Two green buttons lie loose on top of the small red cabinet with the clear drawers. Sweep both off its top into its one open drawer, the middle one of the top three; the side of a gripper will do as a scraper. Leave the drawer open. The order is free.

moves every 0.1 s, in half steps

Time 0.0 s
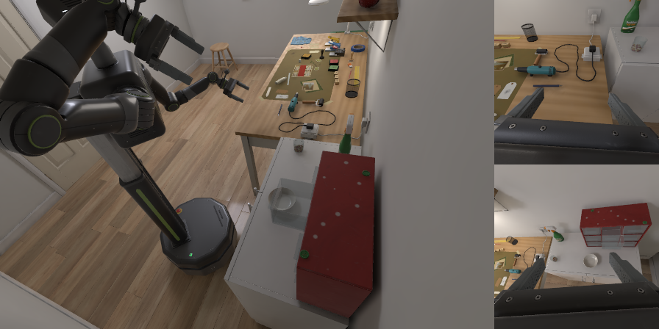C545 R458558395573568501483519403110e394545330 L469682569583552479469511406110e357667554

R496498500 L498498500
R500498500
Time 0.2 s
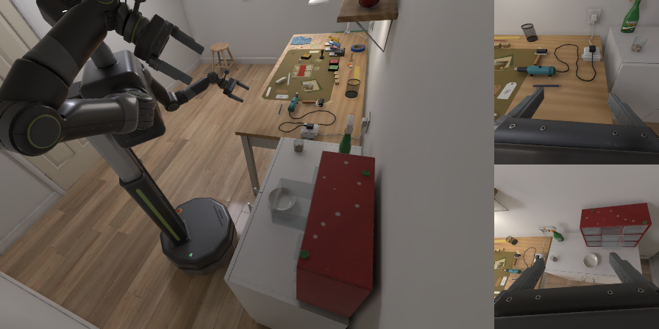C545 R458558395573568501483519403110e393545330 L469681569583552479469511406110e357667554

R510494505500496498500
R525488511502490496500
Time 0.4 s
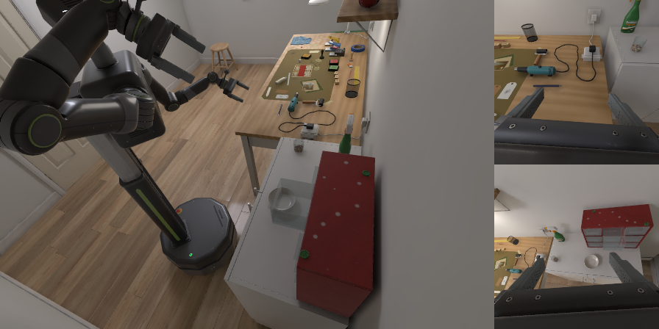C545 R459557395574568502485519403110e394545330 L469681569583552479469511406110e357667554

R545480515505484494500
R564476519505480492500
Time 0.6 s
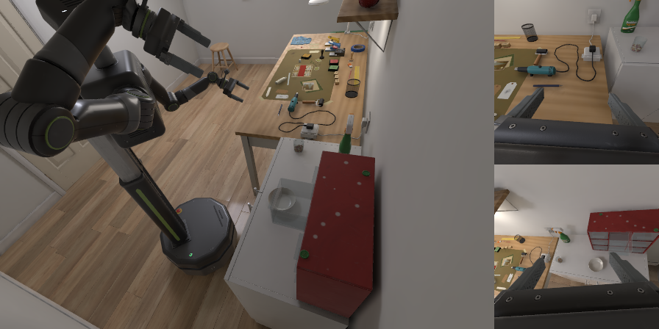C545 R466555398575566509493522403110e400546329 L469681569583552479469511406110e357667554

R584474521505478490500
R601476519507478487500
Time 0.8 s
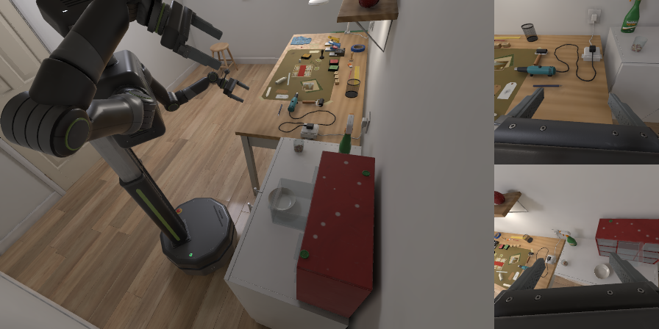C545 R477552400576563517502524403110e406547329 L469681569583552479469511406110e357667554

R617480514508478485500
R634492504508478483500
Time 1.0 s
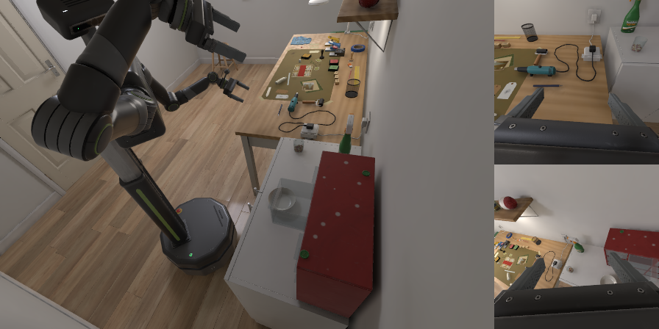C545 R491550401577558525512526404110e415550329 L469681569583552479469511406110e357667554

R646510491508484483500e608580501
R659536477506490483500e590582508
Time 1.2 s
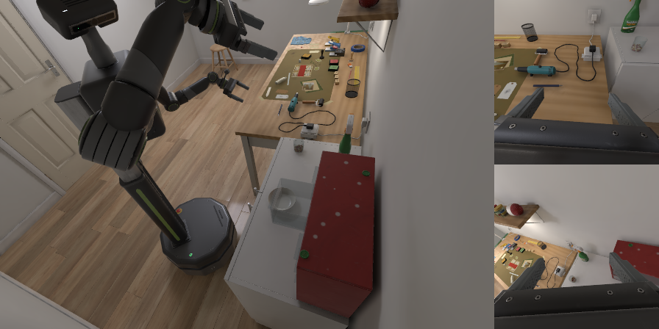C545 R503552401578554531518528406110e428559329 L469682569583552479469511406110e357666554

R659562461500496482500e578594508
R650590448498500484500
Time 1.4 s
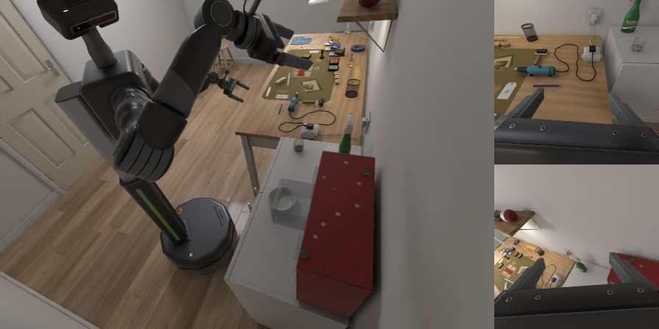C545 R526561395581548533522527406110e437569330 L469682569583552479469511406110e357667554

R640616434493504487500
R622642427487508491500
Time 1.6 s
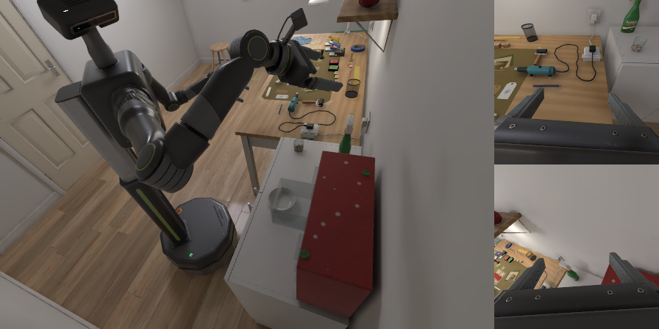C545 R542575387584546530521523405110e442580331 L469681569583552479469511406110e356667554

R601660424483510494500
R577668424480510498500
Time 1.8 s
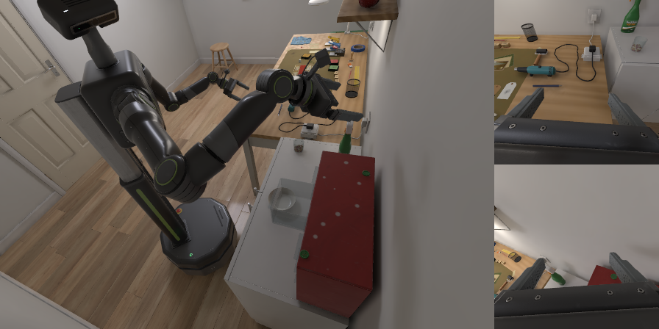C545 R553594379585547524518517403110e445593333 L469682569583552479469511406110e356667554

R552664427480510500500
R531650437482510502500
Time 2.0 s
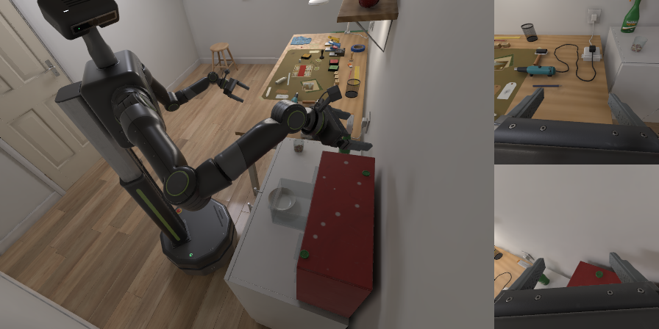C545 R558612371585549518515510402110e446604334 L469682569583552479469511406110e356667554

R515628449481508504500
R504600462485504504500
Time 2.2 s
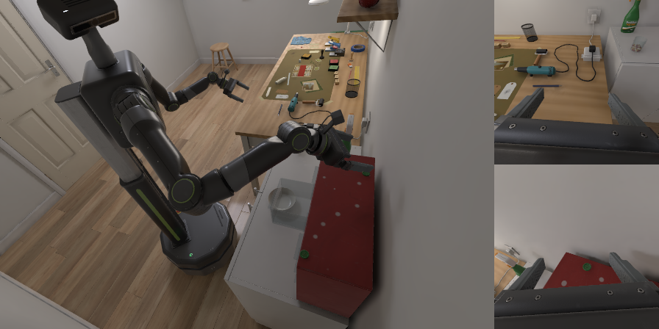C545 R560626366585552513513503401110e445612336 L469681569583552479469511406110e356667554

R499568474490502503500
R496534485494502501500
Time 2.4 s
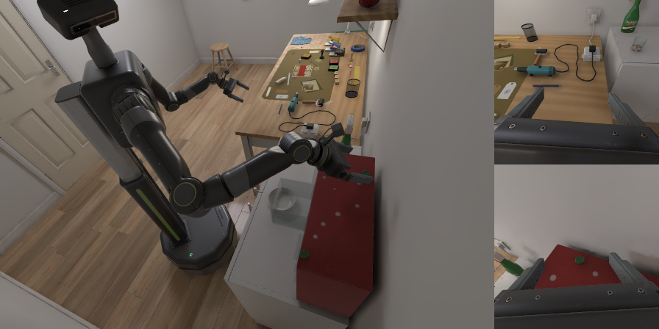C545 R560632363584553511512500401110e444616336 L469682569583552479469511406110e356667554

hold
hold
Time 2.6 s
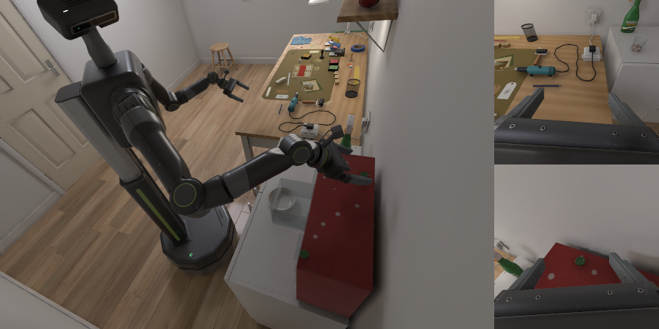C545 R560633363584553510512500401110e444617336 L469681569583552479469511406110e356667554

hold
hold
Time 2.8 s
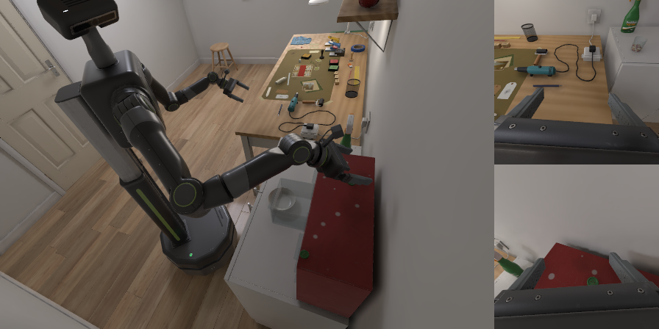C545 R560633363584553510512500401110e444617336 L469681569583552479469511406110e356667554

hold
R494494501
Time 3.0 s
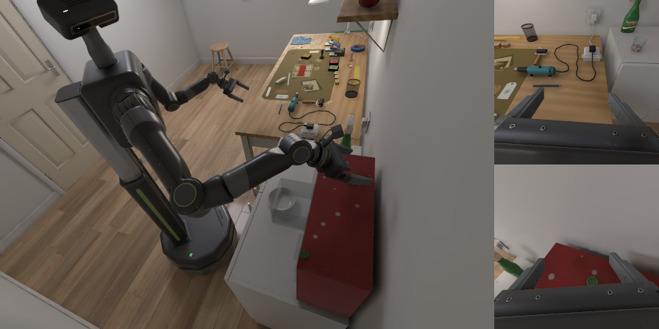C545 R560633363584553510512500401110e444617336 L469682569583552479469511406110e356667554

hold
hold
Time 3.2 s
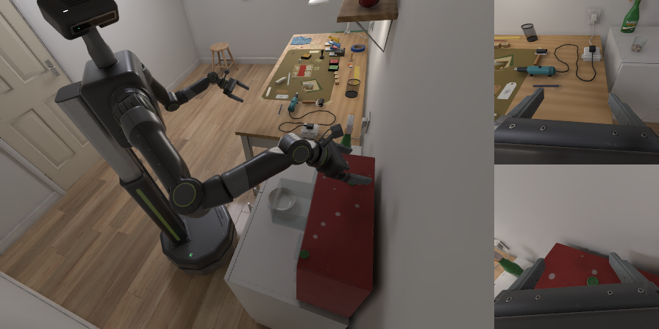C545 R559632363584553510512500401110e444616336 L469681569583552479469511406110e356667554

hold
R496500498500502500460
R497502494500504500460
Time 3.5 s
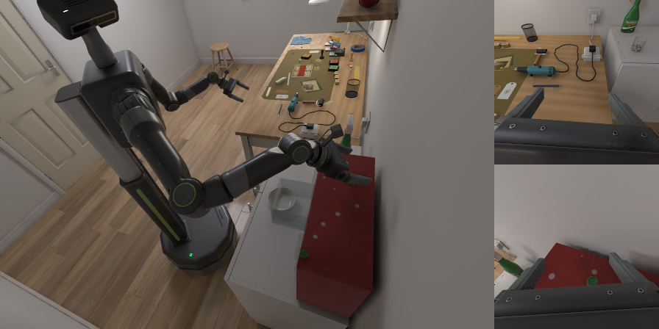C545 R559633363584553510511500401110e443616336 L469681569583552479469511406110e356667554

R497504492500504500460
R497506492500504500460
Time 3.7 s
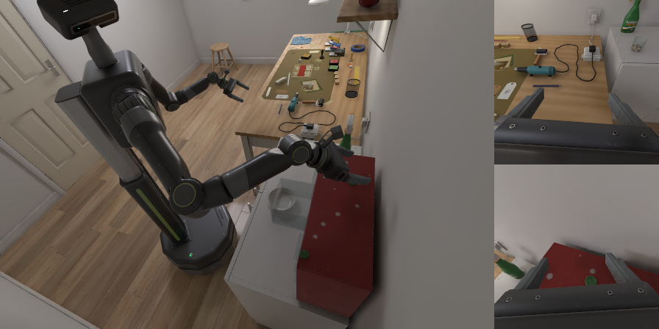C545 R559633362584553508510500400090e443617336 L469681569583552479469511406110e356667554

R495506489500504498460
R495504489500504498460
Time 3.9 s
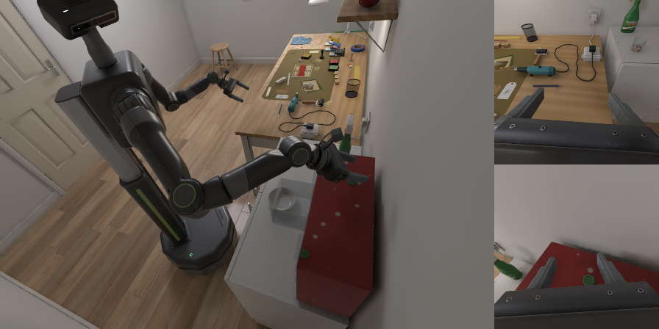C545 R559634361585553507508500400069e443617336 L469681569583552479469511406110e356667554

R497504492500504500460
R497504492500506500469
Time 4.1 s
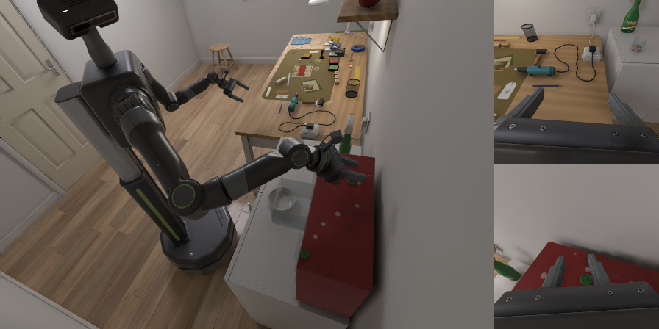C545 R559635360585552506507500400040e443617336 L469681569583552479469511406110e356667554

R497506492
R497506492500504500500
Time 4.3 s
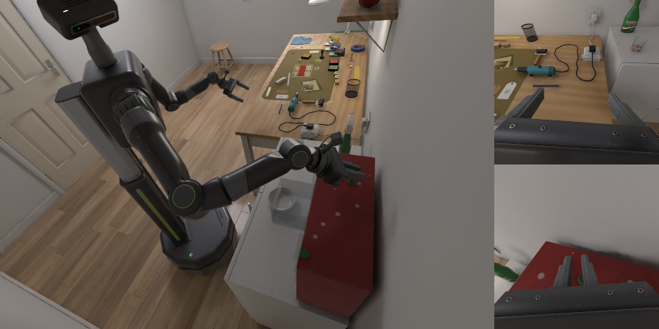C545 R559636358585552504505500400016e442618336 L469682569583552479469511406110e356667554

R497506492500506500500
R497508494
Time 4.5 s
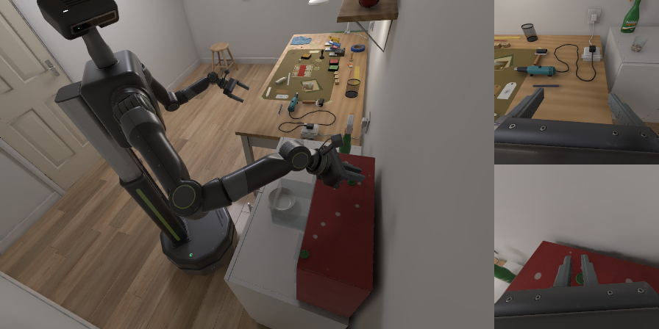C545 R559637358585553503503500400016e442618336 L469681569583552479469511406110e356667554

R496508496498504500500
R496506496
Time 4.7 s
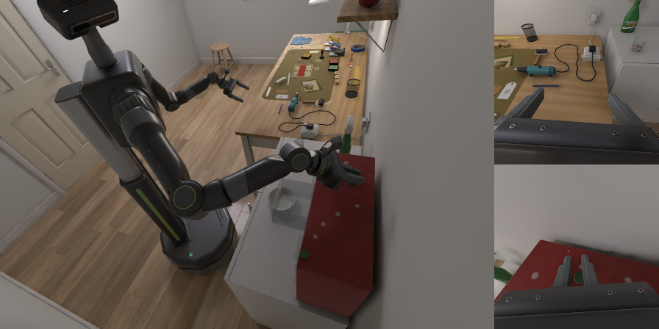C545 R559638357585553501501500400016e442619336 L469681569583552479469511406110e356667554

R496502500500502498500
R496498500
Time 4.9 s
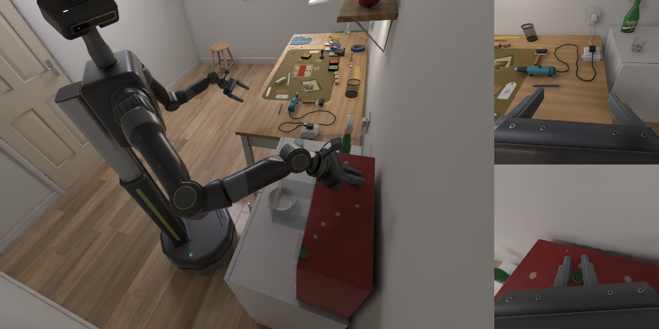C545 R559639356585552500501500400016e442620336 L469682569583552479469511406110e356667554

hold
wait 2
R496500500
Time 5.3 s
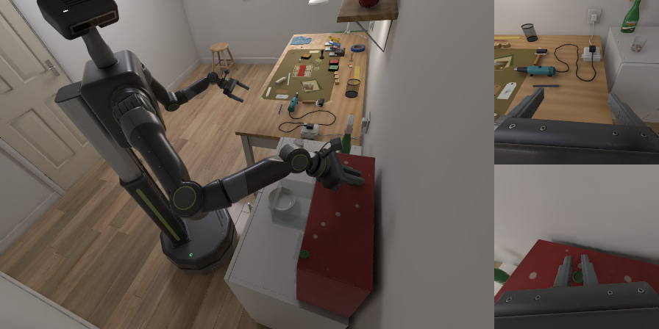C545 R559639356585552500500500400016e442620336 L469681569583552479469511406110e356667554

R496502500500502500500
R494504499
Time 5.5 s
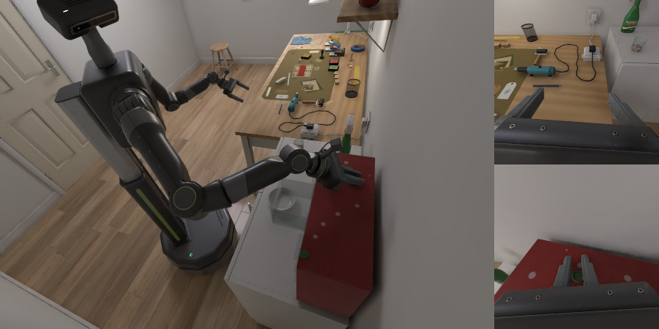C545 R559639356585552500500500400016e442620337 L469681569583552479469511406110e356667554

R496504500
R496504500
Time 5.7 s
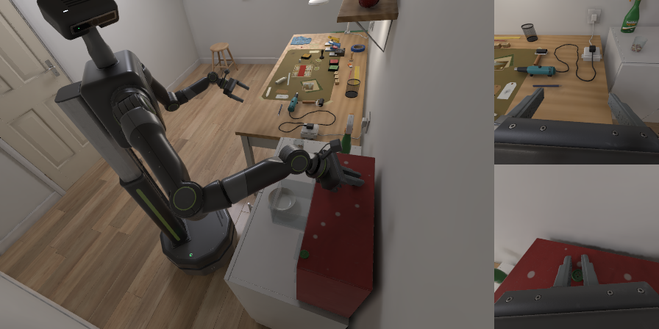C545 R559640356585552500499500400016e442620337 L469681569583552479469511406110e356667554

R496502502
R496498502
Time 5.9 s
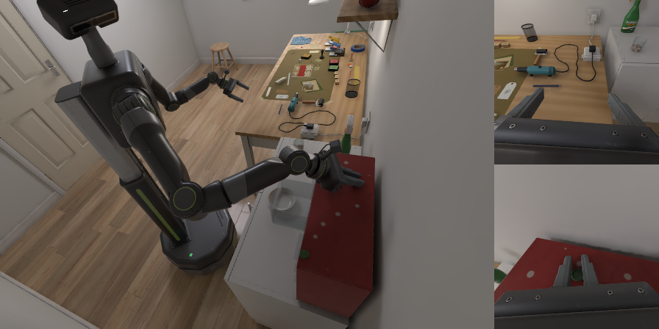C545 R559640356586552500500500400016e442620337 L469681569583552479469511406110e356667554

hold
hold
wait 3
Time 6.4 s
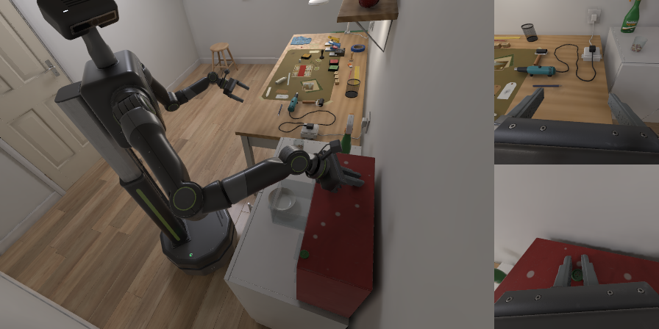C545 R559640356585552500499500400016e442620336 L469681569583552479469511406110e356667554

R490496501500500502500
R484496500
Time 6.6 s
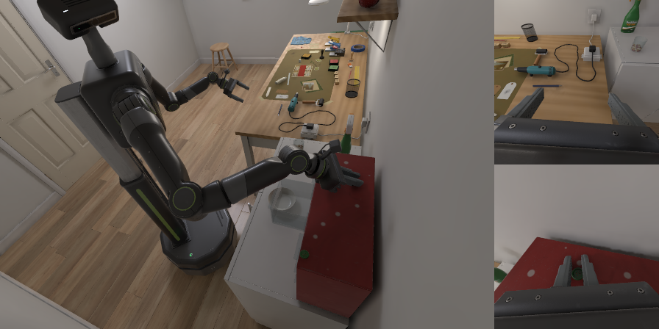C545 R558640356585553500499500400016e441620336 L469682569583552479469511406110e356667554

R475494493500504502500
R467494488500510502500
